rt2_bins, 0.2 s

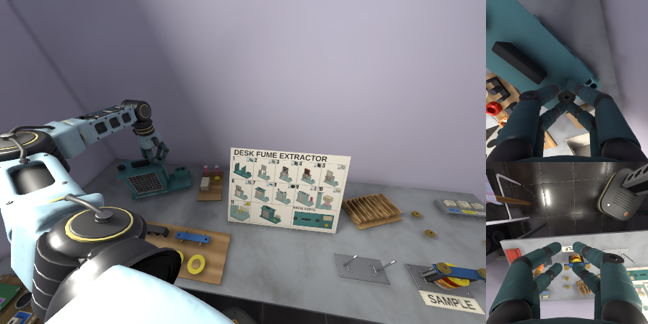R 432 -496 323, 0 0 -100, -41 91 0, 15, tips 19 -16 131, 19 16 131, -19 16 131, -19 -15 131. L 333 653 167, -1 0 -100, 100 7 -1, 0, tips 19 5 130, 19 -6 131, -19 -6 131, -19 5 130. Base. Head 36 42. Camera 120 50 625, 60 44 -67, 59 -81 0

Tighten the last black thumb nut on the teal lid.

0 128 128 128 128 128 128 220 128 128 128 128 128 128 128 128 128 128 128 128 128 128 128 127 129 41 255 128 128 128 128 128 128 128 128 128 128 128 128 128 128 128 128 128
